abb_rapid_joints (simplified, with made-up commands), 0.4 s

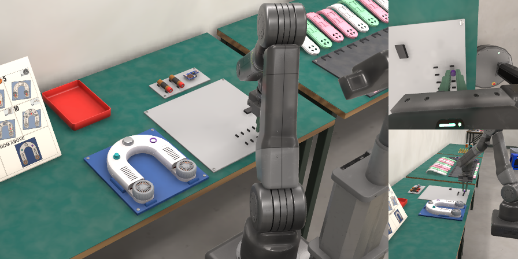R joints 32 34 97 0 48 58, 400 -286 31, 0 0 -100, -100 -1 0, 12. Torso joints 355. Base. Camera -643 892 1259, 59 -51 -62, -62 -78 6
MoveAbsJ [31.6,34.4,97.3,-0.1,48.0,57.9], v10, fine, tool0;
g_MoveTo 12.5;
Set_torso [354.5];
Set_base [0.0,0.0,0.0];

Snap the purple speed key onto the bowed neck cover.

MoveAbsJ [21.3,28.7,97.4,-0.2,53.6,58.0], v300, fine, tool0;
g_MoveTo 9.0;
Set_base [0.0,0.1,0.0];
